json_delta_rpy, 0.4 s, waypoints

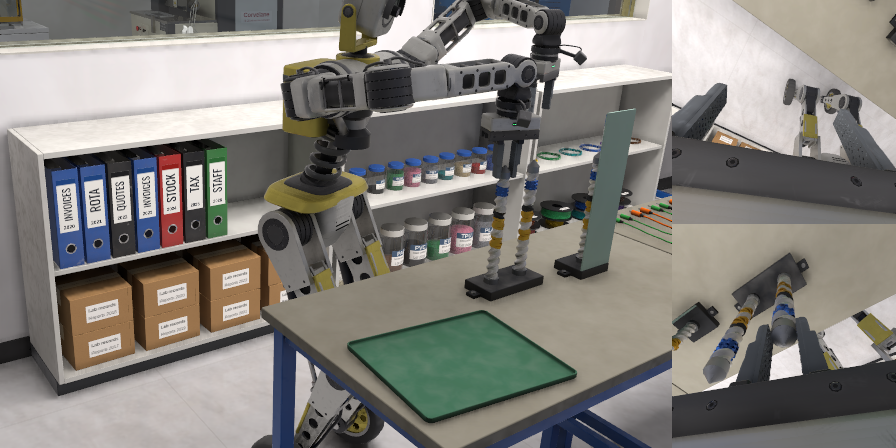R 462 -76 275, 0 0 -100, -63 -77 0, 25. L 378 317 332, 0 0 -100, 0 -100 0, 110. Base. Camera 1030 -1572 741, -51 78 -36, 83 56 4

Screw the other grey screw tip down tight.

{"right": {"position": {"x": -0.1, "y": 0.0, "z": 0.0}, "rotation": {"roll": 0.0, "pitch": 0.0, "yaw": -2.3}, "grip": 0.33}, "left": {"position": {"x": 0.2, "y": 0.0, "z": 0.3}}}
